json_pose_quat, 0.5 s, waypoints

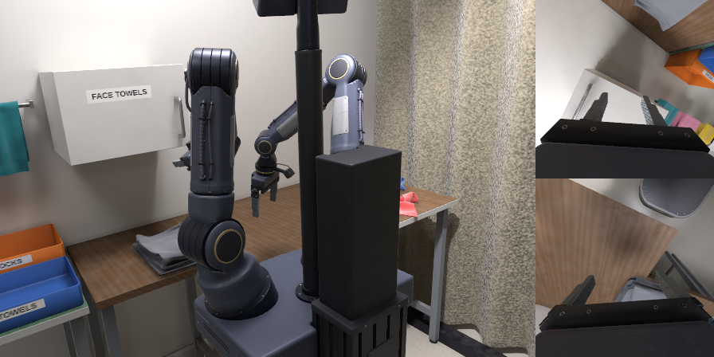R 412 -175 192, 19 -3 -98, -42 90 -11, 110. L 503 50 385, 96 12 -25, -21 89 -39, 60. Base. Camera -656 548 665, 79 -55 -28, -58 -81 -6
{"right": {"position": [0.412, -0.175, 0.192], "rotation": [0.091, -0.222, 0.970, -0.037], "gripper": 0.110}, "left": {"position": [0.503, 0.050, 0.385], "rotation": [0.604, -0.211, 0.763, -0.090], "gripper": 0.060}, "base": [0.000, 0.000, 0.000]}

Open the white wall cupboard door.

{"right": {"position": [0.393, -0.228, 0.202], "rotation": [-0.002, -0.005, 1.000, 0.000]}, "left": {"position": [0.578, -0.023, 0.482], "rotation": [0.705, -0.052, 0.705, 0.056]}}
